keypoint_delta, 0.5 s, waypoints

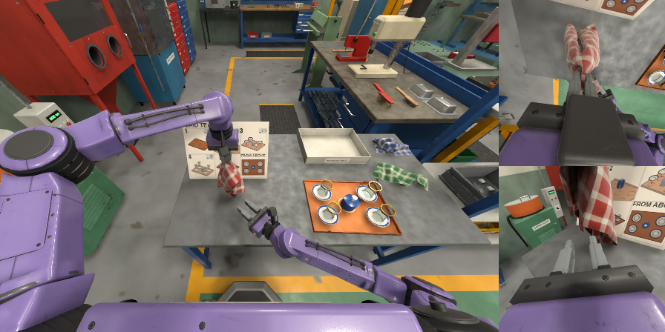R -22 598 296, -70 17 70, 71 0 71, 30. L -83 446 401, 0 100 1, 100 0 0, 10. Base. Head 0 50. Camera 1541, 0 77 64, 100 0 0

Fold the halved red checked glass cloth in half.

R475535517498461502498461502 L500500500495500500505500500 B500500500
